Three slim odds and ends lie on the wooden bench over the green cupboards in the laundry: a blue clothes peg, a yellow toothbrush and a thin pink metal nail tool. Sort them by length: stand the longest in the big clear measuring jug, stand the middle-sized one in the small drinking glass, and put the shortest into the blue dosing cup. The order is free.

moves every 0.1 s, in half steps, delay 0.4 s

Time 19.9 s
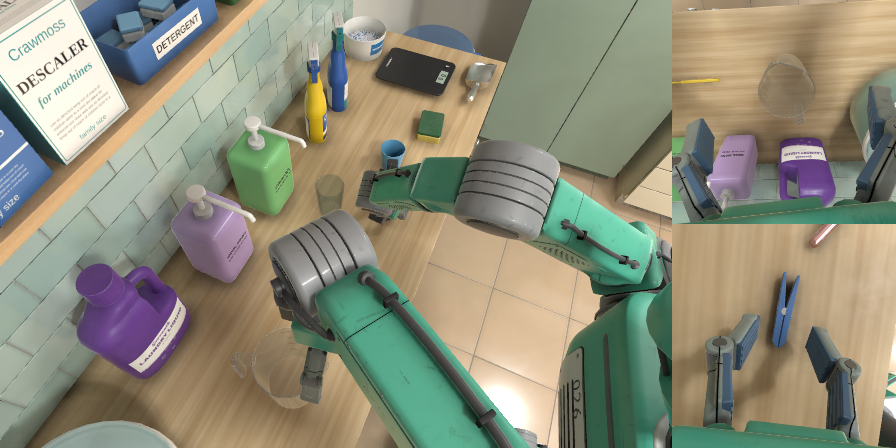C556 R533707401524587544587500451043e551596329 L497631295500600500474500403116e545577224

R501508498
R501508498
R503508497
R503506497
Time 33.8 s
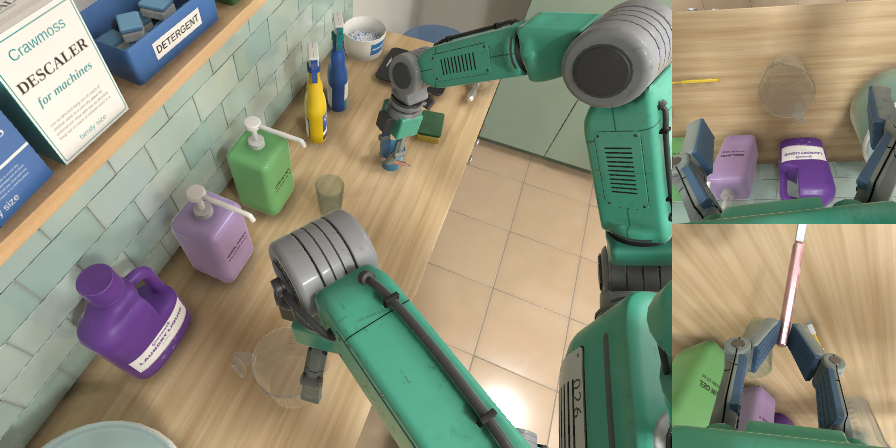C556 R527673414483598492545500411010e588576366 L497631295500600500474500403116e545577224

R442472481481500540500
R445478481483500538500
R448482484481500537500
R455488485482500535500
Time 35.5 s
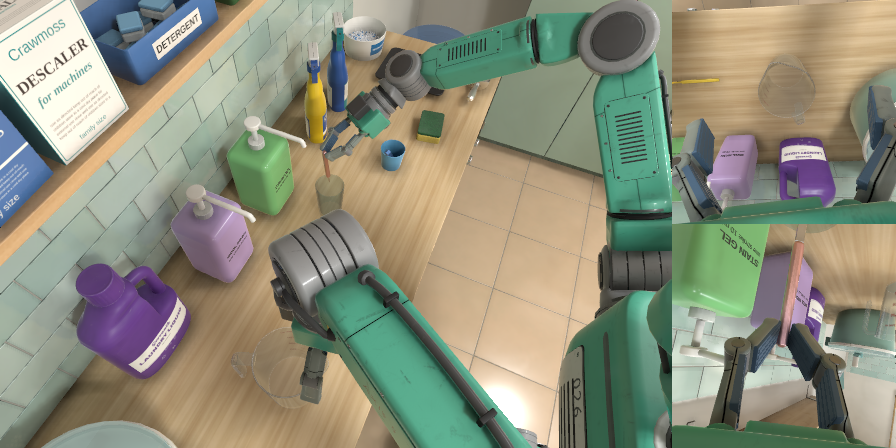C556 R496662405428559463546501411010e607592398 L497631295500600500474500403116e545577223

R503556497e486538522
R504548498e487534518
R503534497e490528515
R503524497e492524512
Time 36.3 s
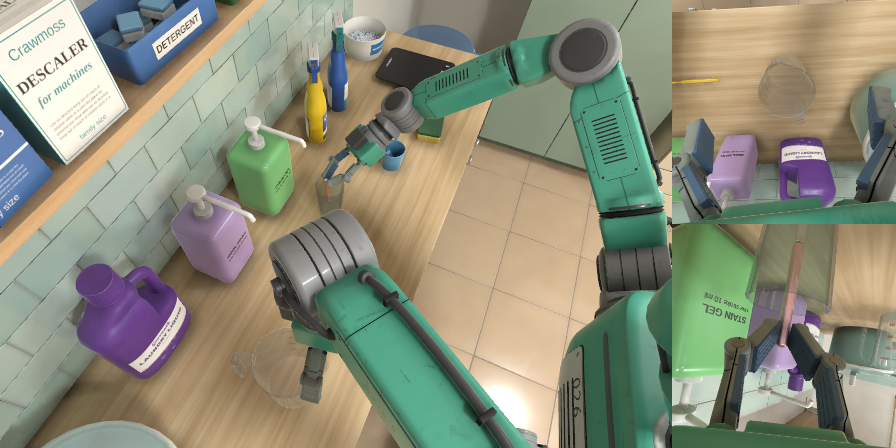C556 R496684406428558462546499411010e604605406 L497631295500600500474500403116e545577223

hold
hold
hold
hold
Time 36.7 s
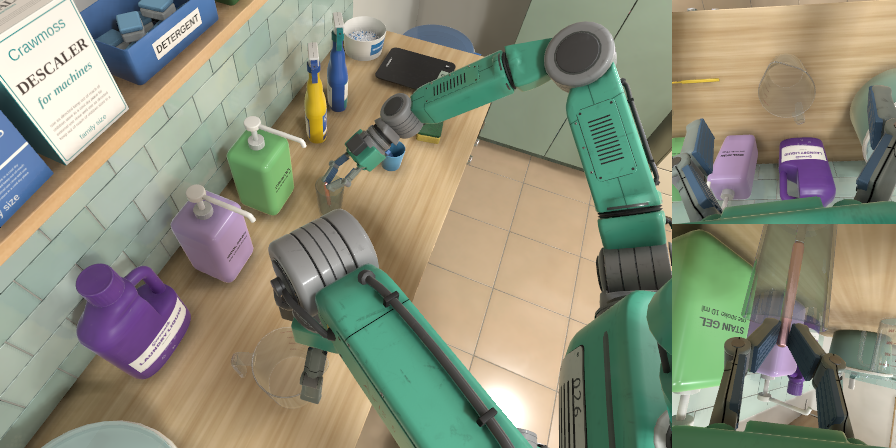C556 R496687405428558462546499411010e604607407 L497631295500600500474500403116e545577223

hold
R516478503 L497498473
R532460506 L489498448
R545446500504490495500 L482496420
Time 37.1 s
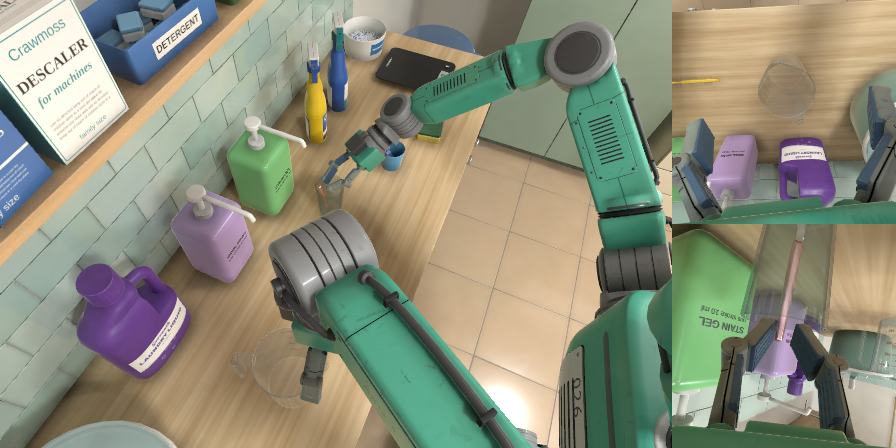C556 R496687405428558462546499411016e604607407 L497631295500600500474500403116e545577223

R547448488508478488500 L478496406
R541460475512470484500 L473496397
R534478461513468482522 L472498393
R529496448513468482500 L473498391e492494427
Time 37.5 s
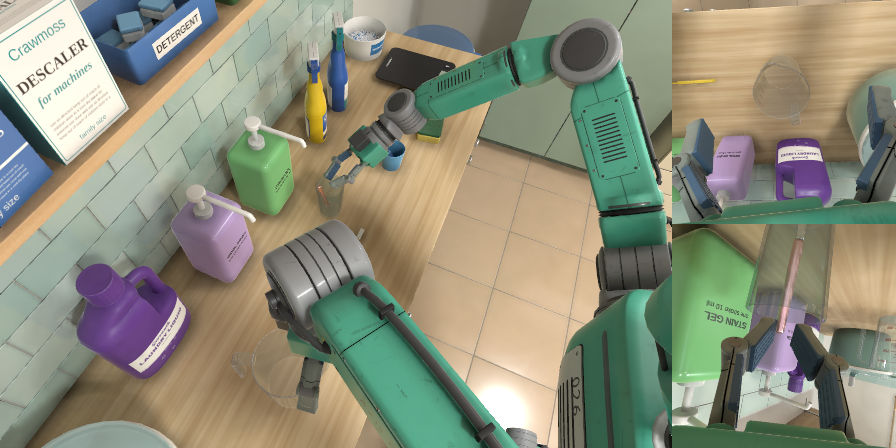C556 R499684407428558462546499411016e607605407 L496631291500600500474500403116e545575219

R524512442514468483500e457476467 L474498393
R517530438515468486500e448486471 L473496394
R511544435515468486500e443496474 L472496393
R507560440515468486500e436508479 L473498394
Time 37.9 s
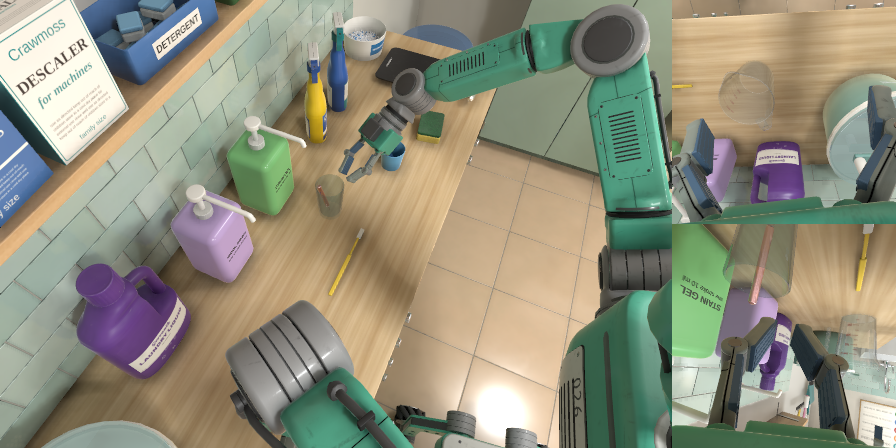C556 R508676403441567455561500421016e607595400 L491631271500600500474500403116e545571204

R505568446516468488500 L475496395
R503572457516470490500 L476496402
R502572470515474492500 L479498412
R503560484510484495500 L484498430
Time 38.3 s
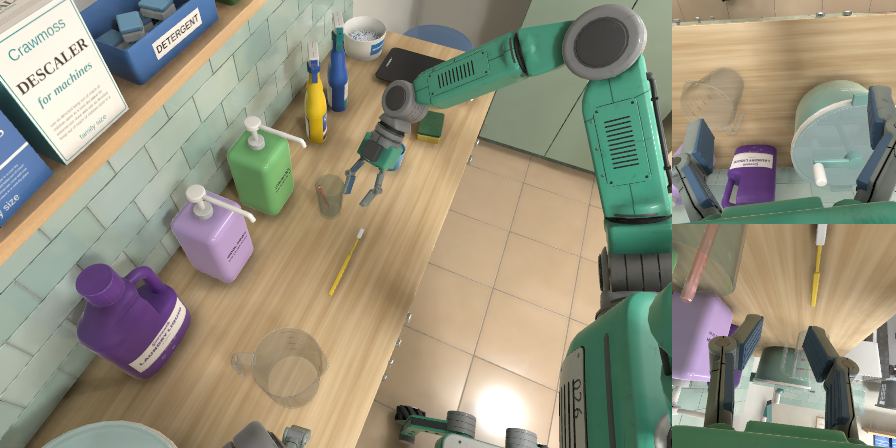C556 R511682390460577451577500437038e599591393 L485631249500600500474500403116e545570188

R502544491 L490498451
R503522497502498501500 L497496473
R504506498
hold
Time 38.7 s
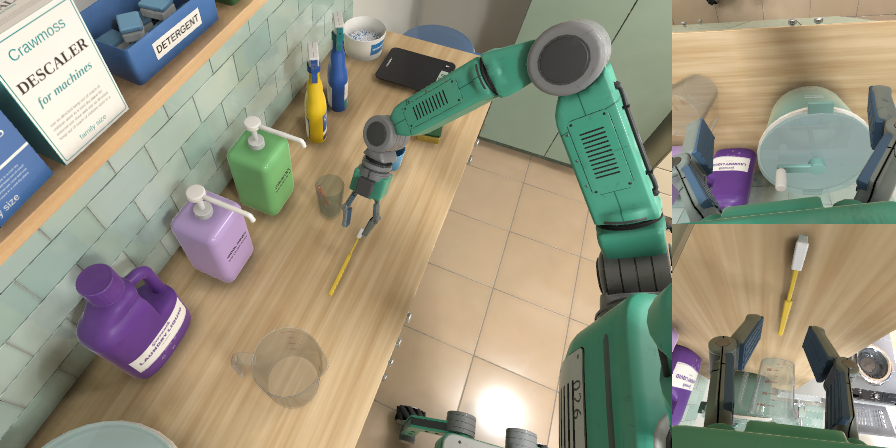C556 R512698382476585454589500455038e586594390 L479631229500600500474500403116e545571175

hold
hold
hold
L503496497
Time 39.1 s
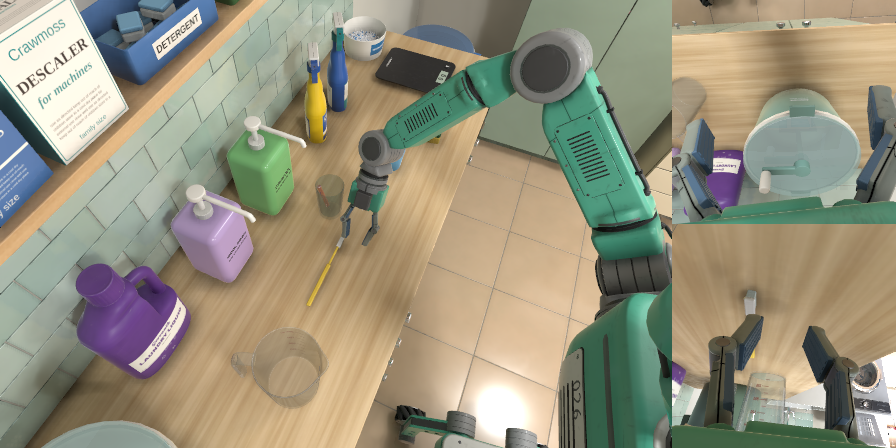C556 R512704381479586454591500458038e583597391 L477631222500600500474500403116e546572171

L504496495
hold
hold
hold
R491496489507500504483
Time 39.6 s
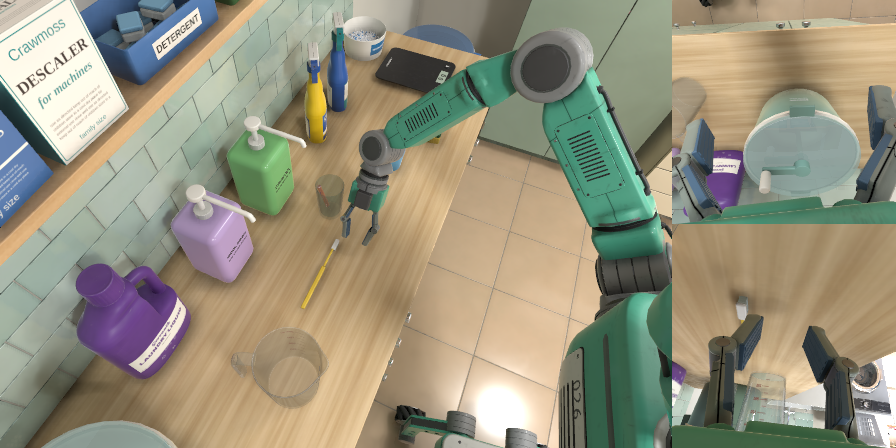C556 R512704381478586454591500458038e583597391 L478631222500600500474500403116e546572171

R477494480513500509500
R462490467518500513500
R456490462521500516500
R457492465522500517500
R464496471522500517500
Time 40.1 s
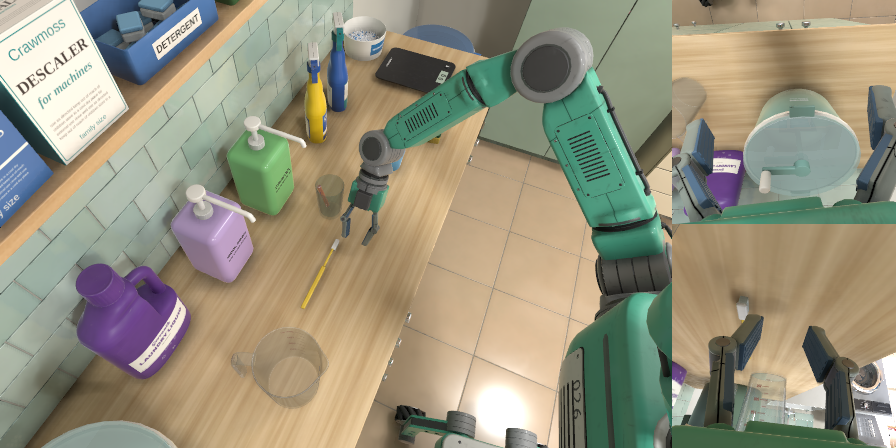C556 R511704380478587456591502458038e582597390 L478631222500600500474500403116e546572171

R476500482517502514500
R488504489512502511500
hold
R500500500
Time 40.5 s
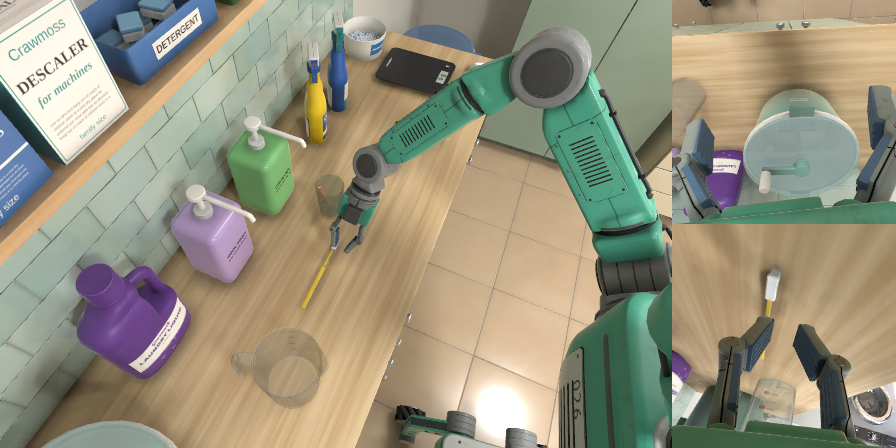C556 R502703374469589468590517459021e578593383 L478631222500600500474500403116e546572171

hold
hold
hold
hold
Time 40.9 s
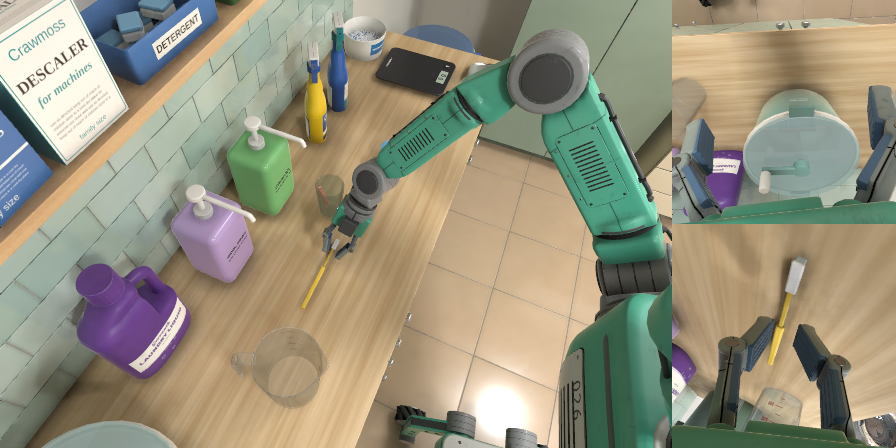C556 R499704371462589477588527461021e576592380 L478631222500600500474500403116e546572171

hold
R503498500
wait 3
R499508502
R496520505500498503500
R496524505
R497520503
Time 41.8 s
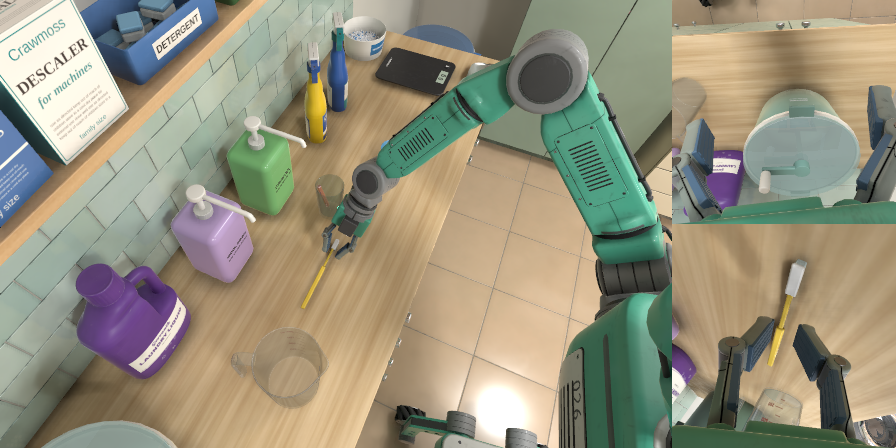C556 R499704372462589477588527461021e576592380 L478631222500600500474500403116e546572171

R497510500
R498506499500500500500
hold
hold
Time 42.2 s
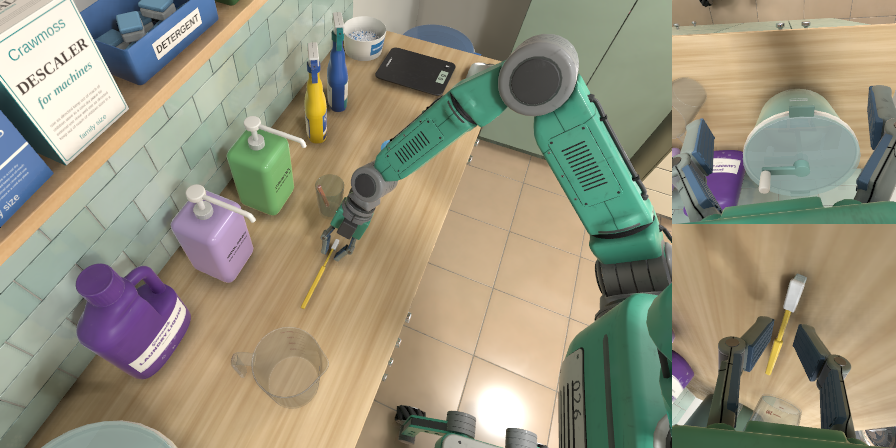C556 R498709373461589476588528461021e575595383 L478631222500600500474500403116e546572171

R503496500500500500479
hold
R501496498
hold
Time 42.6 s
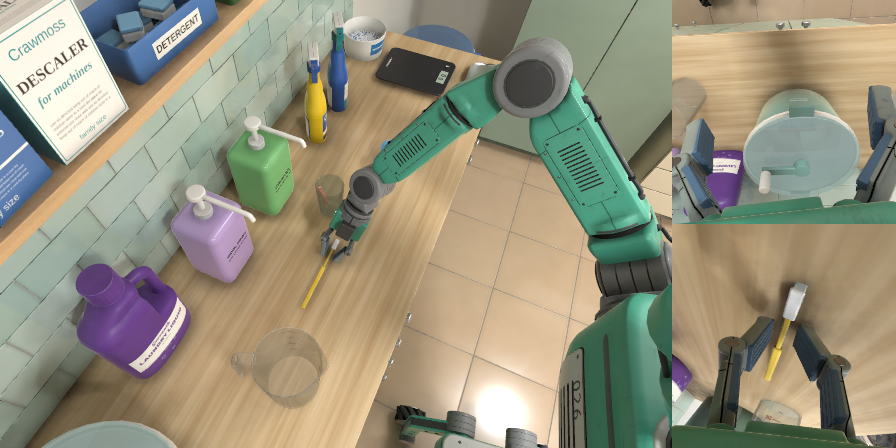C556 R497711373461589476588528461021e574597383 L478631222500600500474500403116e546572171

hold
hold
hold
hold
hold
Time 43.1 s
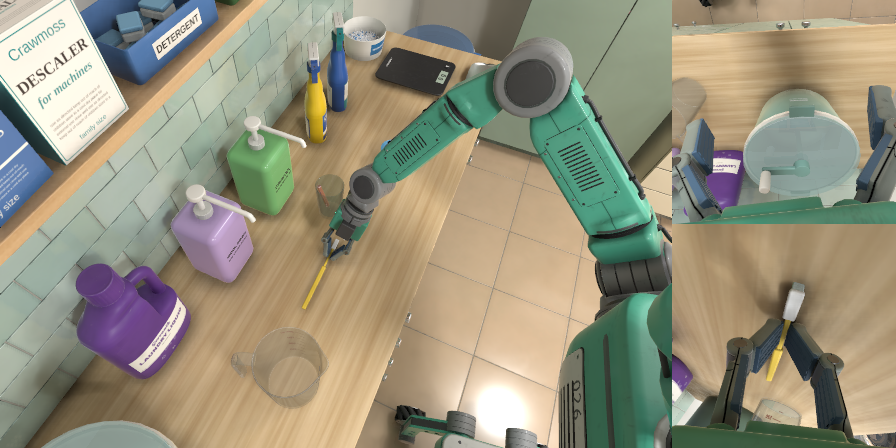C556 R497710373461589476588528461005e574597383 L478631222500600500474500403116e546572171

Re502510513
Re509516524
Re512520529
Re513522530
Re513524530
Re513524530
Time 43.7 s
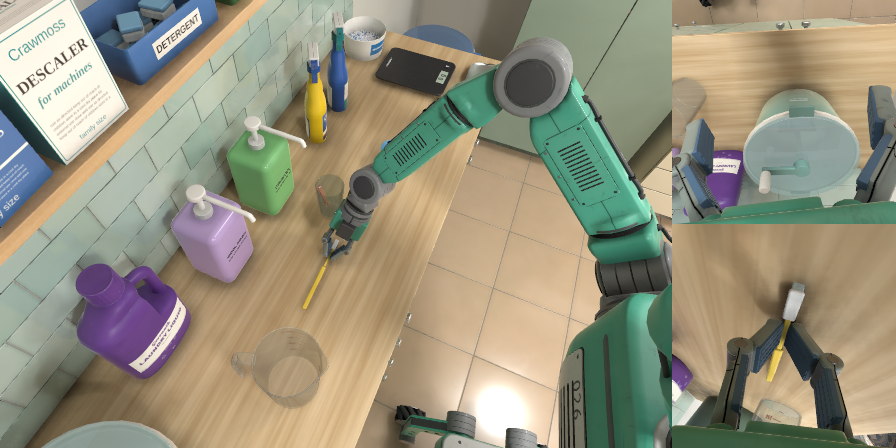C556 R497710373461589476588528461005e574598384 L478631222500600500474500403116e546572171

Re515528532
Re515532534
Re518536537
Re518538537
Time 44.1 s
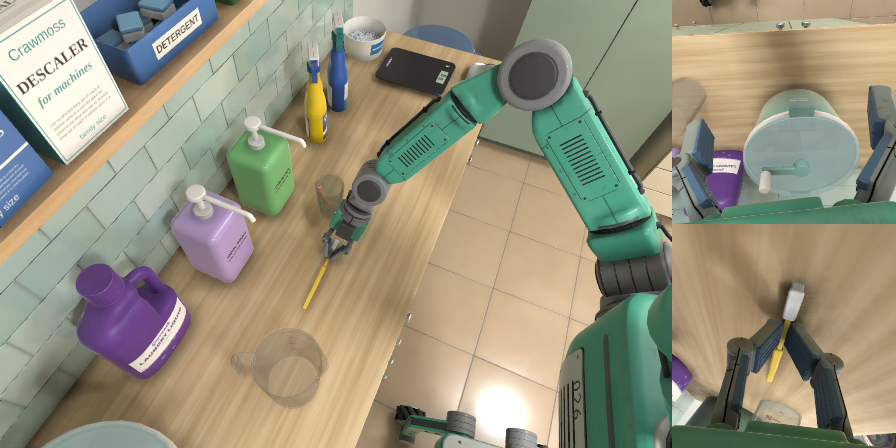C556 R497710373461589476588528461005e578601390 L478631222500600500474500403116e546572171

Re520544538
R503498497e523552541
Re524558542
Re525562541
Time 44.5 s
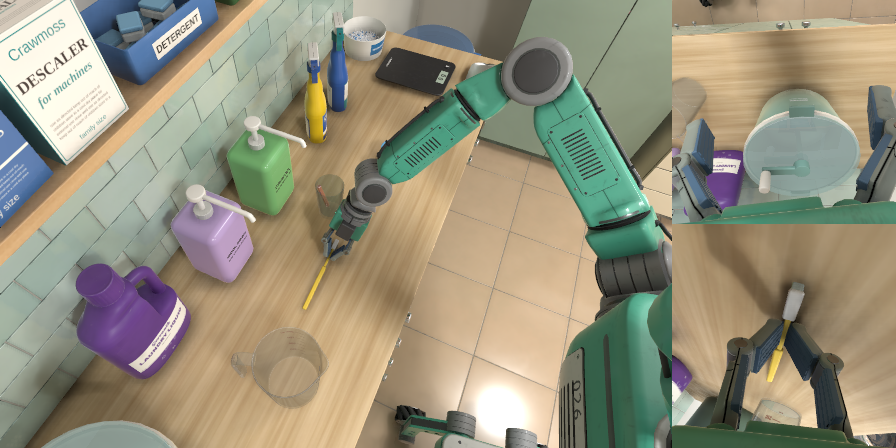C556 R497710373461589476588528461005e582606397 L478631222500600500474500403116e546571171

R504486498e523548531
R510468495e522518517
R513442488503498500500e517486502
R516420482507496495500
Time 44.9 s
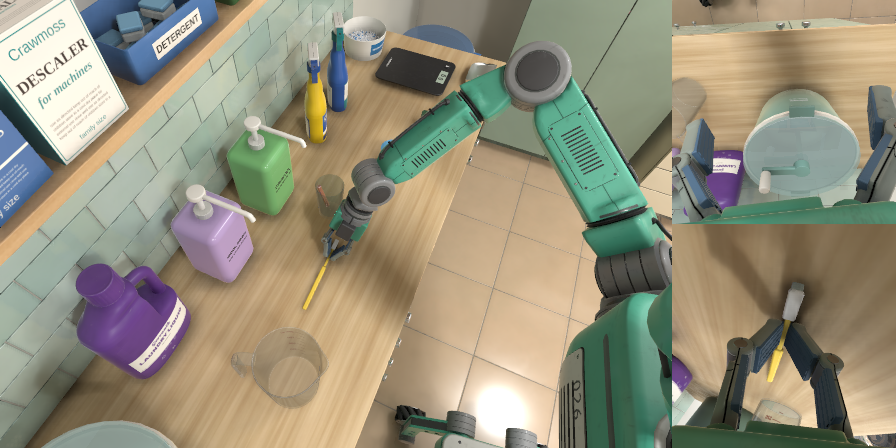C556 R497710373461589476588528461005e587615405 L478631222500600500474500403116e546572171

R517404475514496491500
R514396469520494486500
R509394463523492483500
R504392459526490483500e474432445
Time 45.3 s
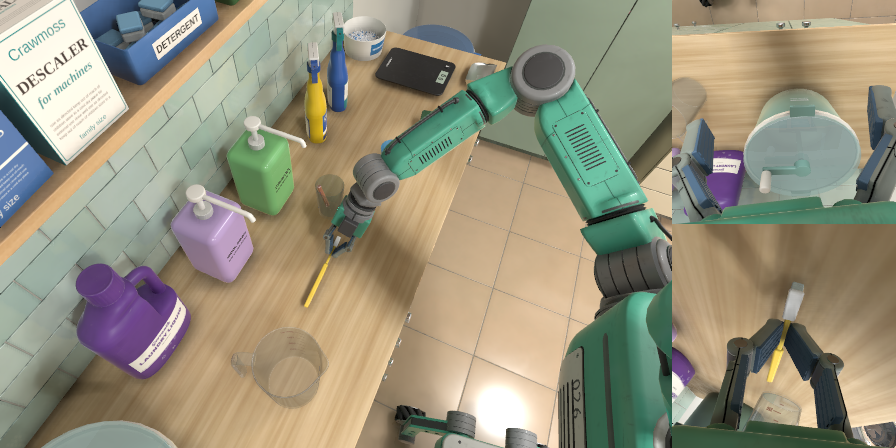C556 R499705372461589477588528462005e592619409 L478631223500600500474500403116e546571171

R498394453527490484500e466434436
R492396448527490484500e458436426
R488400441530488484500e452436415
R483404437532486485500e448442407
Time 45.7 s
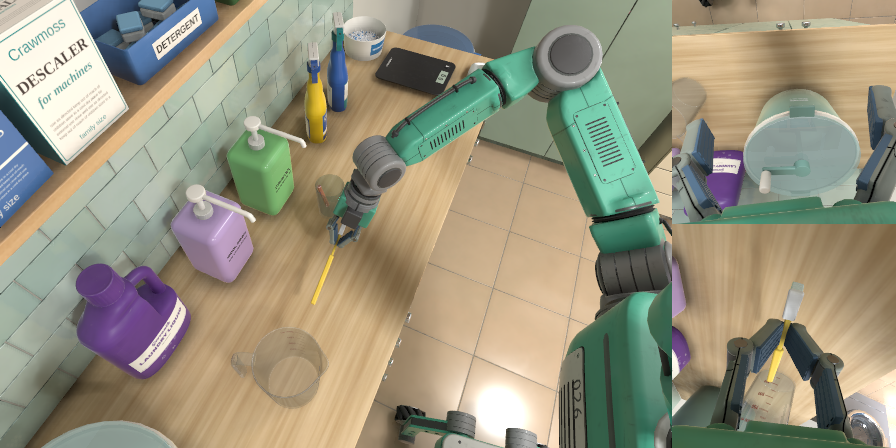C556 R501685367470594486592525469005e593606403 L478631222500600500474500403116e546571171

R479412433533486486500e448450399
R474416429532486488500e446460392
R471426427533486489500e443470389
R467432426535486491500e443478386
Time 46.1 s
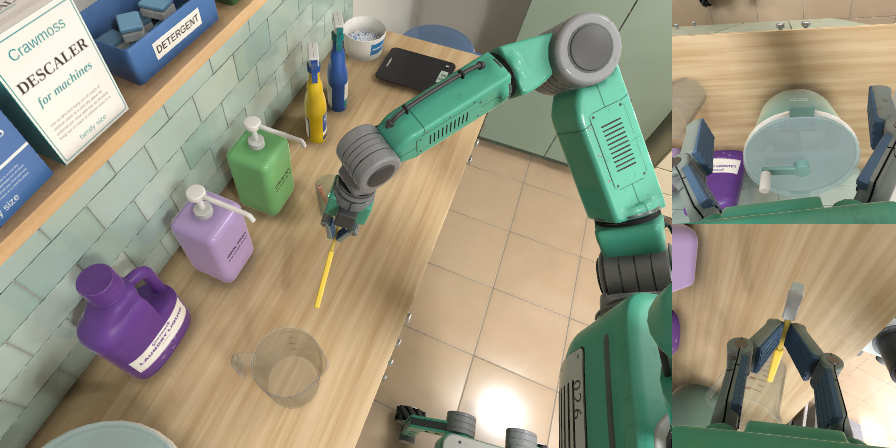C556 R500664357481598504596520480005e587592389 L478631222500600500474500403116e546571171

R464444429536486492500e446488386
R464454429535484493500e448500386
R466466433535484496500e454508391
R467474434535484496500e457516394
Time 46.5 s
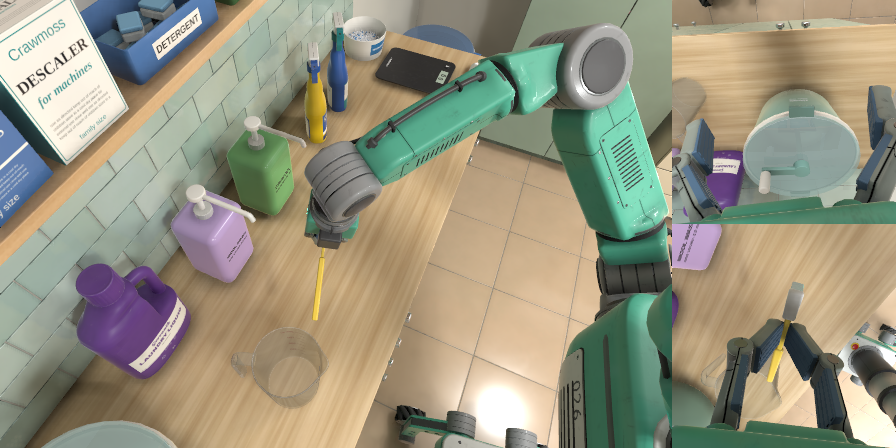C556 R495649345488597522599514492005e577583367 L478631222500600500474500403116e546572171

R469482438535484496500e462520400
R469494441535482499500e465526406
R474504448534482501500
R480512456531484501500e476530434
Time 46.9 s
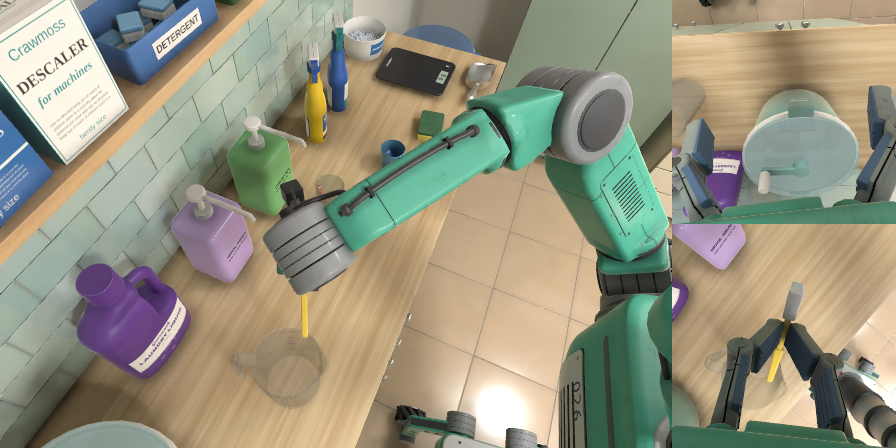C556 R487638328489588547599508508005e567581344 L478631222500600500474500403116e546572171

R486514464523488501500e476530455
R490518472514492502500
R496514483507494501500
hold
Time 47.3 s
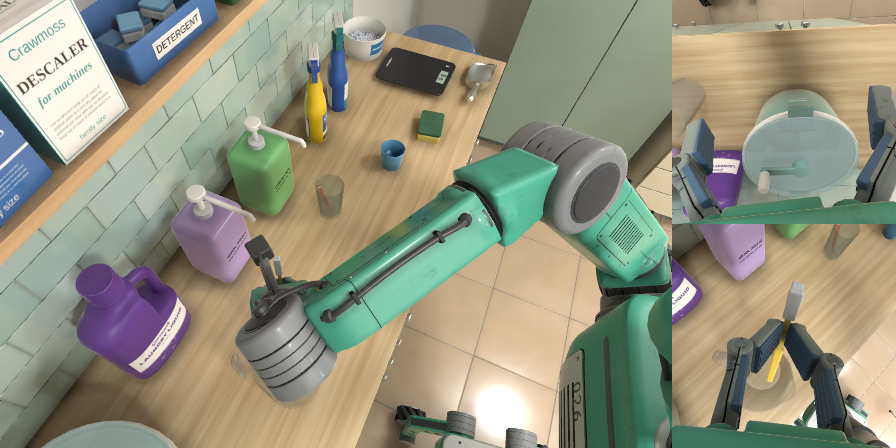C556 R480637316484574566598502521005e561586325 L478631222500600500474500403116e546571171

R504500501
hold
hold
hold
